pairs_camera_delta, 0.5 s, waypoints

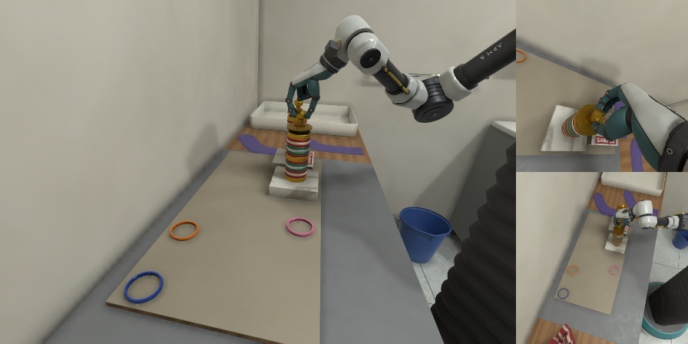R 123 -167 739, -3 89 45, -86 -25 44, 23, tips 15 27 124, 24 66 125, 6 65 125, -10 41 57, -21 41 52. Base. Camera 438, 2 -89 -45

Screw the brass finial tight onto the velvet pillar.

position x=-2 y=+1 z=+0 rotation rx=+0.6 ry=-6.4 rz=-4.1 grip=+11 thumb thumb_x=+0 thumb_y=-6 thumb_z=+0 index index_x=+0 index_y=+5 index_z=+0 middle middle_x=+1 middle_y=+8 middle_z=+1 ring ring_x=+0 ring_y=-1 ring_z=+2 little little_x=+0 little_y=-1 little_z=+1 | base forward=+0 left=+0 turn_left=+0.0
